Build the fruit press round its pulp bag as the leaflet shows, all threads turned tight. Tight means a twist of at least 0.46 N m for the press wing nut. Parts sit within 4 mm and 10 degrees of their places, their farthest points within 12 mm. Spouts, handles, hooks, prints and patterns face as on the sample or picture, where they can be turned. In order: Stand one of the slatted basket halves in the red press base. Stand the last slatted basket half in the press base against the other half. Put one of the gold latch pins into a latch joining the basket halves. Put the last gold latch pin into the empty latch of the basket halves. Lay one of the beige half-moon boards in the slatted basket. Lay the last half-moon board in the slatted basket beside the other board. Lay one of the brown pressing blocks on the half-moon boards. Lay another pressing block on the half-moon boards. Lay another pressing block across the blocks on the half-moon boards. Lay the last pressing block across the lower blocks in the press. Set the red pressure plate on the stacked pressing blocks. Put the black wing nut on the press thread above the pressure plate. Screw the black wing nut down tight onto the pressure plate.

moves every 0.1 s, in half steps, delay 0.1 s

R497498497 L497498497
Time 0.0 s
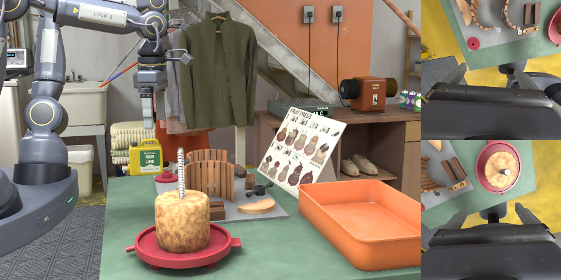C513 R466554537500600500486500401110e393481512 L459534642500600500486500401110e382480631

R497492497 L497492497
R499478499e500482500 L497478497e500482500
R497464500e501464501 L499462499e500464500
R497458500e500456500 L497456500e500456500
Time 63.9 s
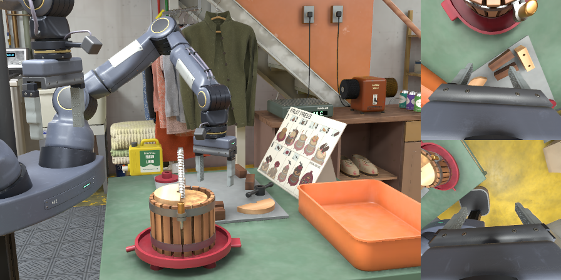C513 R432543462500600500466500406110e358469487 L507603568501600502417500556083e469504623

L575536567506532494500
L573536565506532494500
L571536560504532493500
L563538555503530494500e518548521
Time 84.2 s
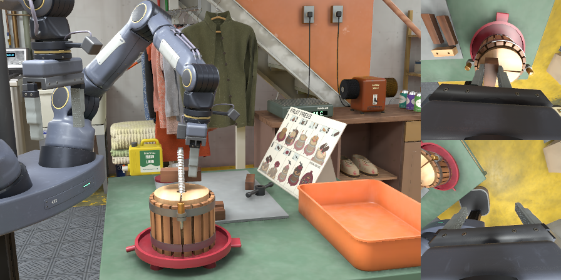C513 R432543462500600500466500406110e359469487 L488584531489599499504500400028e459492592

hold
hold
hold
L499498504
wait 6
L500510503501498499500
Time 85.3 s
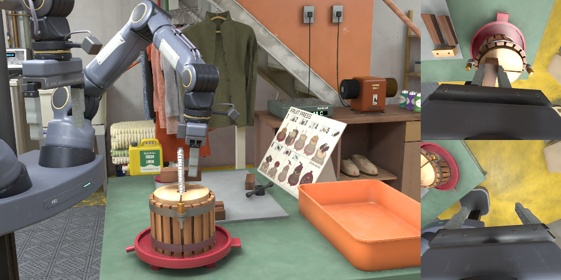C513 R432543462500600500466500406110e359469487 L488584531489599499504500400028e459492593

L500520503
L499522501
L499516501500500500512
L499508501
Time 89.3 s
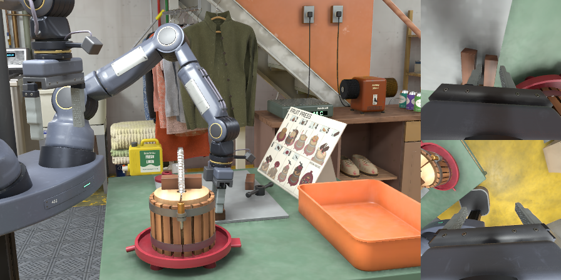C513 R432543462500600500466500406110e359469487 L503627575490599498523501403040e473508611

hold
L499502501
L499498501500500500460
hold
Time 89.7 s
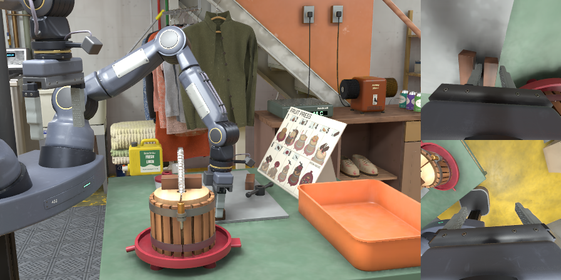C513 R432543462500600500466500406110e359469487 L503628575490599498523501403040e473509610

hold
hold
hold
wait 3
L499478501
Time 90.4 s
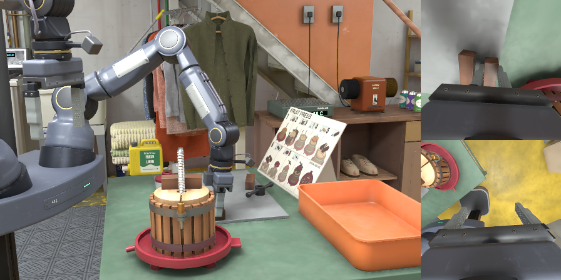C513 R432543462500600500466500406110e359469487 L503628575490599498523501403028e473509610

L500452500
L499426499500502500500
L496410496500504500500e467454521
L496398487500504500500
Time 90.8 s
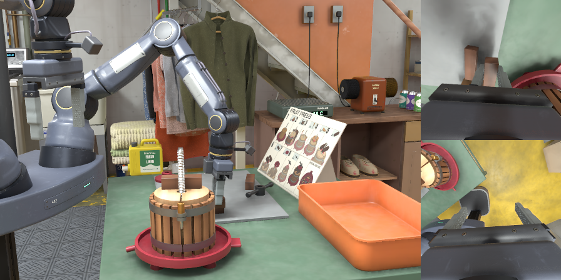C513 R432543462500600500466500406110e359469487 L503613575490600498522500402028e467500614

L493400479500504500500
L492404466500504500500
L487406456500504500500
L485412445500504500500
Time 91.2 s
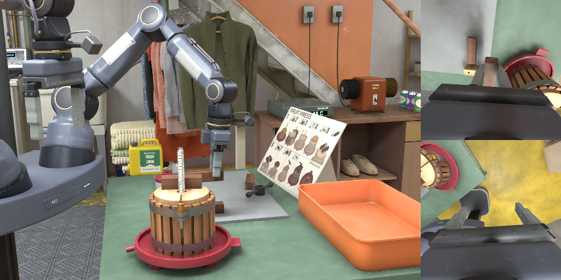C513 R432543462500600500466500406110e359469487 L502592568490600499519500402028e459490613

L483418438500504500500
L482422431499504501500
L480428429499504501500
L480428426500504500500
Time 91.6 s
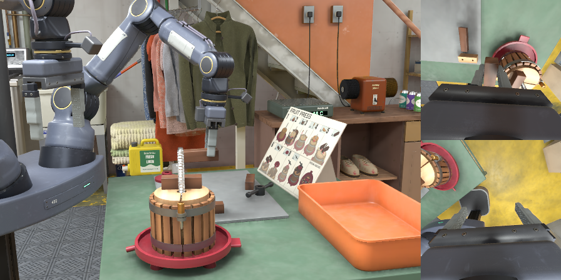C513 R432543462500600500466500406110e359469487 L498575553490599498515500401028e455486607

L480430426
L480428426500504500500
L480428426500504500500
L480430426500504500500e502508453
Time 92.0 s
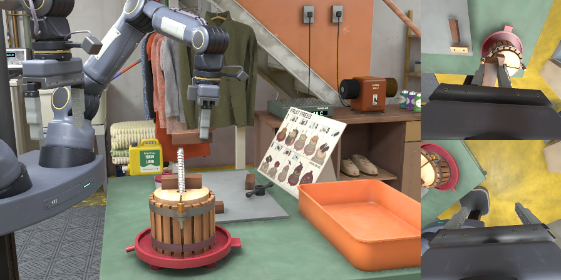C513 R432543462500600500466500406110e359469487 L494557534490599499512501401028e453485598

L479436425500504500500
L480458429500504500500
L482484433500506500500
L486528452500506500500
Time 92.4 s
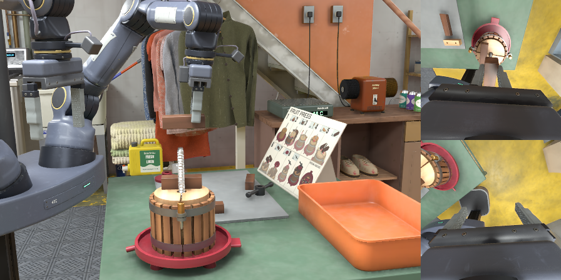C513 R431543462500600500466500406110e359469487 L490550520490599500509501400028e454488586

L492566472499504499500
L494588489497504500500
L497598497499504501500
L499596501500504500500
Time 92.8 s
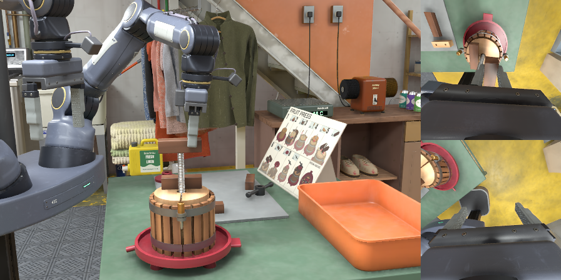C513 R432543462500600500466500406110e359469487 L489568516490599500506501400028e457493582

L499590504
L499568504499502499500
L500544503e516520499
L499520501
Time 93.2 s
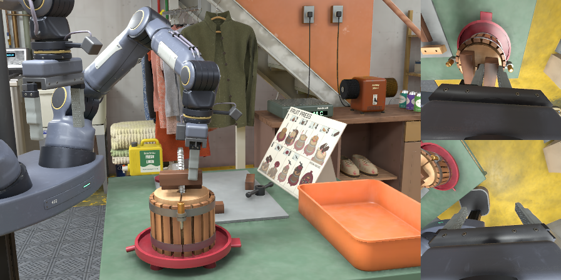C513 R431543462500600500466500406110e359469487 L489584516490600500504501400028e461498581

hold
hold
hold
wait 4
L499510504499500501500
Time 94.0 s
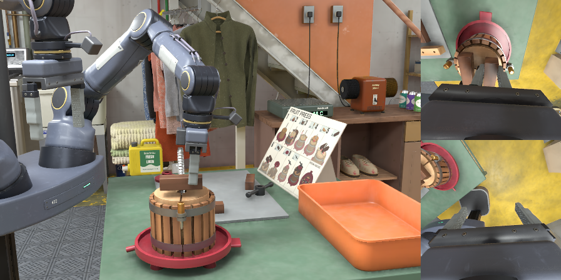C513 R432543462500600500466500406110e359469487 L489584516490600500504500400028e461498581

L497520506
L499522504
L500516503500498500512
L500508503
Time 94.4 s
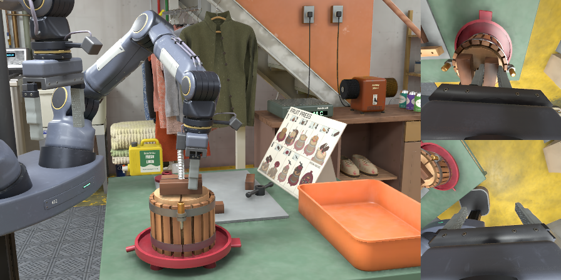C513 R432543462500600500466500406110e359469487 L489589516489599500504500400028e462500581

hold
hold
hold
hold
L497478503
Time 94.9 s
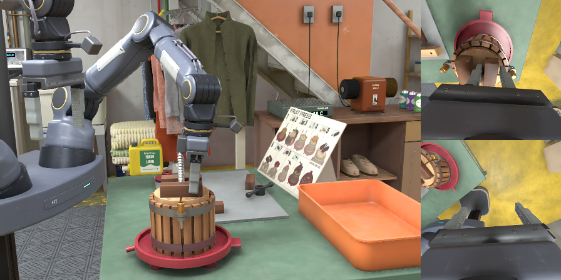C513 R432543462500600500466500406110e359469487 L489589517489599500505500400040e462500581

L501460504
L513456516
L530468533
L552480552500498497500
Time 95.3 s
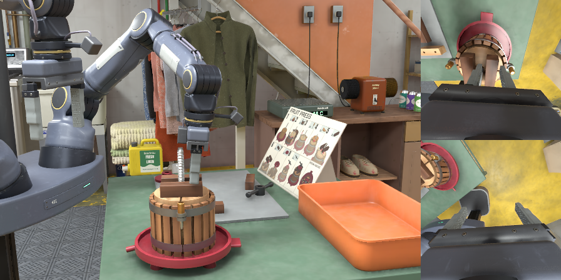C513 R431543462500600500466500406110e359469487 L491582519490599499505500400040e461497584

L562494568
L558510584501498496500
L544524592501496496509
L525534593499496496500
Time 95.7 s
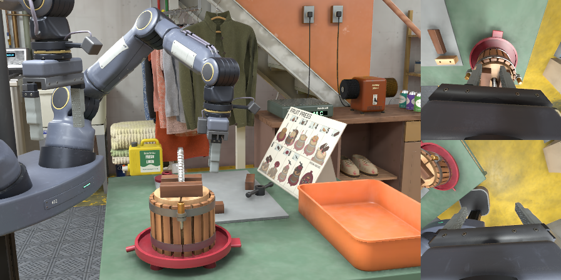C513 R432543462500600500466500406110e359469487 L504583534492600500507500400040e463496594

L511542596499498496500e505494562
L500548593501498496500
L493550589501498496500
L488552590
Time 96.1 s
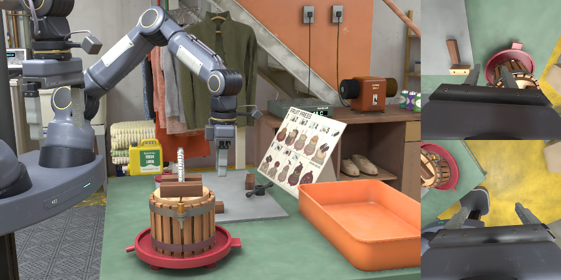C513 R432543462500600500466500406110e359469487 L506592554495600500509500400049e463494606

L487552592500498497500
L488552590500498497500
L488554588500498497500
L488554582501498496500
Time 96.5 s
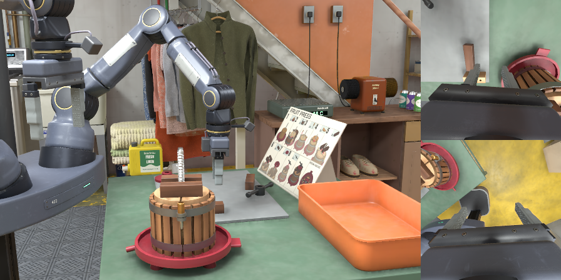C513 R432543462500600500466500406110e359469487 L504604574497600499510500400049e462494616

L488552574501498496500
L493542552
L494532531
L497518514
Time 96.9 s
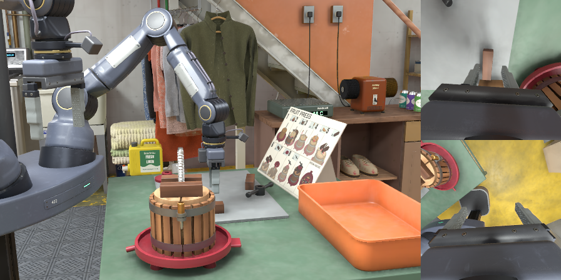C513 R432543462500600500466500406110e359469487 L502615588499600500511500401049e464497620

hold
hold
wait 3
L499498499
hold
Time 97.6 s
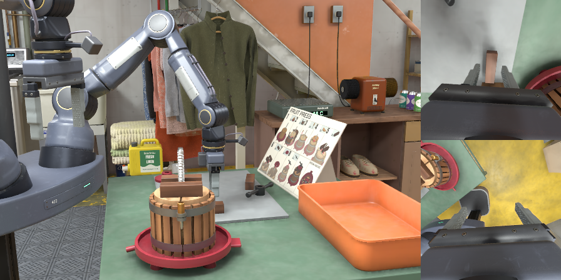C513 R432543462500600500466500406110e359469487 L502616589499600500511500401049e464497620

hold
hold
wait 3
L497514500499498499500e508510503
L499530499500498497500e517520497
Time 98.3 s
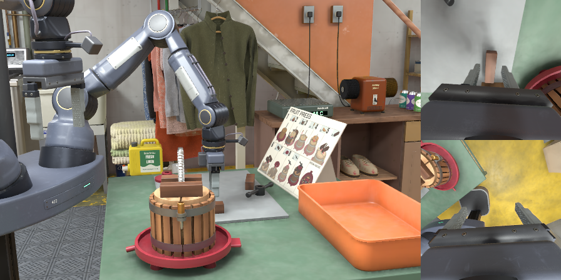C513 R432543462500600500466500406110e359469487 L502619588500600500512500401049e465498620

L499540499
L499540499
L499534501
L499524501
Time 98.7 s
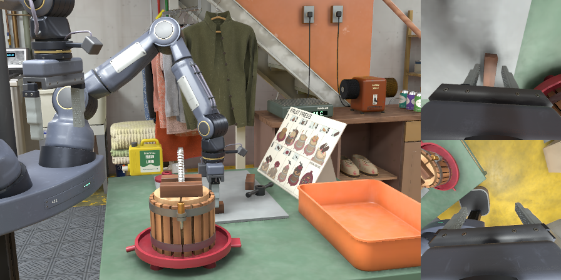C513 R432543462500600500466500406110e359469487 L502626588500600500512500401049e469503618

L499512501500498500500
hold
hold
L499498501499500499460
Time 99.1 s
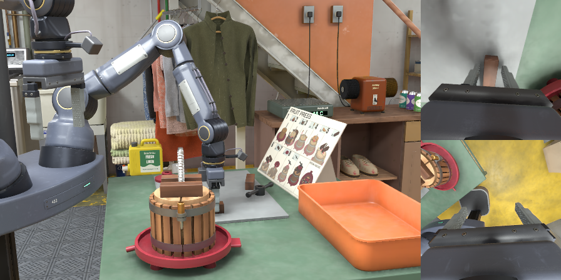C513 R432543462500600500466500406110e359469487 L502628588500600500513500401049e470504617

L499498501499500499460
L499498501500500500460
L499498499500500500460
L499498499500500500470
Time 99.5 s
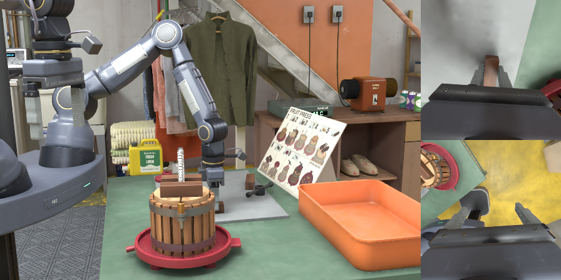C513 R432543462500600500466500406110e359469487 L502628588500600500513500401028e470504618

hold
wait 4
L499480501
L499460499500498500500
L499448490500490500500
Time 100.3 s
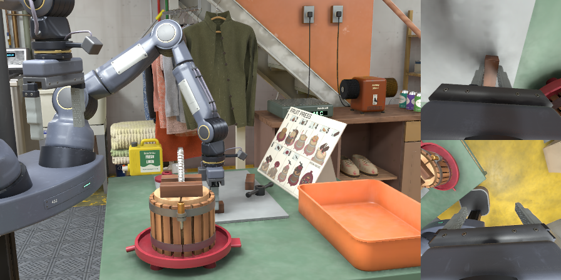C513 R432543462500600500466500406110e359469487 L502625588500600500513500401028e468501618

L500444483500478500500
L503438472500468500500
L504434462500464500500
L506428455500462500500
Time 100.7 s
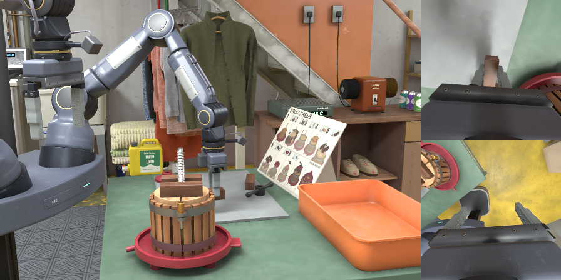C513 R432543462500600500466500406110e359469487 L503612583501600500531500405028e462493615

L507430453500464500500
L509430452500462500500
L509430452500462500500
L506432452500462500500
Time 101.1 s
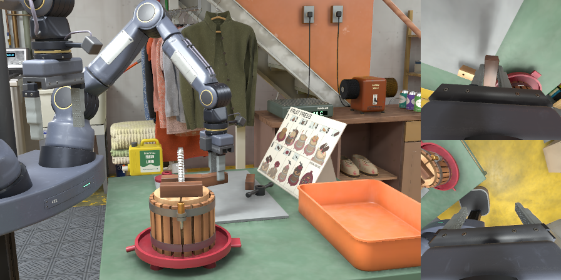C513 R432543462500600500466500406110e359469487 L505597573500600500557500418028e457487610

L503436452500464500500e486488480
L500440449500464500500
L496444450500464500500
L490450448500462500500
